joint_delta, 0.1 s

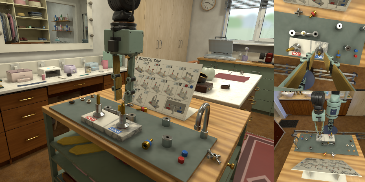R joints 17 43 98 0 39 -17, 806 -236 1031, 1 0 -100, -1 -100 0, 40. Torso joints 233. Camera 323 -681 1257, 75 59 -30, 63 -78 4

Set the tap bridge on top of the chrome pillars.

R493479479499548563490
